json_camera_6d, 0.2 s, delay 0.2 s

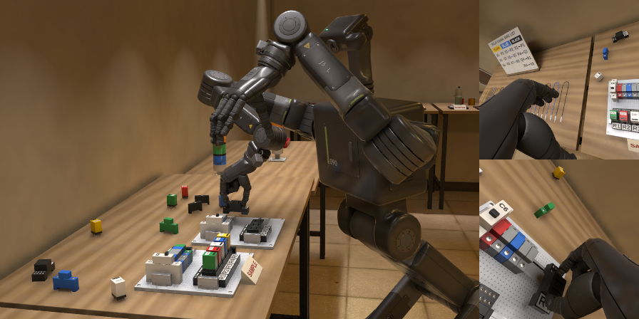R -12 123 1523, 6 92 38, -98 -2 20, 16, tips 15 24 124, 15 66 125, 6 45 63, -10 42 56, -22 41 51. L 8 -47 1045, 3 98 20, 92 -10 39, 96, tips 15 12 123, 21 -106 124, 4 -106 125, -13 -107 122, -28 -104 102. Base. Camera 502, -3 -98 -20
{"right": {"position": [-0.012, 0.123, 1.523], "rotation": [-0.191, 0.386, -0.902, -0.980, -0.023, 0.197], "gripper": 0.016, "thumb": [0.015, 0.024, 0.124], "index": [0.015, 0.066, 0.125], "middle": [0.006, 0.045, 0.063], "ring": [-0.010, 0.042, 0.056], "little": [-0.022, 0.041, 0.051]}, "left": {"position": [0.008, -0.047, 1.045], "rotation": [-0.400, -0.176, 0.899, 0.916, -0.105, 0.387], "gripper": 0.096, "thumb": [0.015, 0.012, 0.123], "index": [0.021, -0.106, 0.124], "middle": [0.004, -0.106, 0.125], "ring": [-0.013, -0.107, 0.122], "little": [-0.028, -0.104, 0.102]}, "base": [0.000, 0.000, 0.000]}

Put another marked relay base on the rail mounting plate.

{"right": {"position": [0.055, 0.136, 1.486], "rotation": [-0.200, 0.390, -0.899, -0.977, -0.018, 0.210], "gripper": 0.000, "thumb": [0.016, 0.040, 0.121], "index": [0.017, 0.052, 0.121], "middle": [0.006, 0.045, 0.063], "ring": [-0.010, 0.043, 0.056], "little": [-0.021, 0.042, 0.051]}, "left": {"position": [0.008, -0.046, 1.044], "rotation": [-0.400, -0.177, 0.899, 0.916, -0.104, 0.387], "gripper": 0.096, "thumb": [0.015, 0.012, 0.123], "index": [0.021, -0.106, 0.124], "middle": [0.004, -0.106, 0.125], "ring": [-0.013, -0.107, 0.122], "little": [-0.028, -0.104, 0.102]}, "base": [0.000, 0.000, 0.000]}
